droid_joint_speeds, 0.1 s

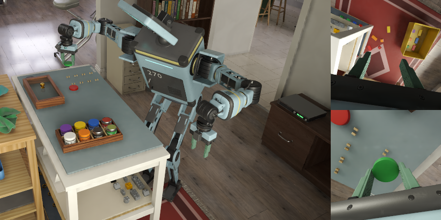R joints 124 122 -85 117 -88 98 -23, 222 -604 108, -1 0 -100, 31 -95 -1, 52. L joints 134 61 -100 85 96 -92 5, 549 435 117, 0 0 -100, 32 95 -1, 62. Torso joints 347. Base. Camera 1720 802 1072, -76 -36 -53, -48 87 9

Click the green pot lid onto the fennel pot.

[0.18, -0.37, -0.15, 0.45, 0.02, 0.04, 0.82, 0.61, -0.03, 0.00, -0.01, 0.00, -0.01, 0.03, 0.00, 0.43, 0.012, 0.000, 0.000, 0.00]
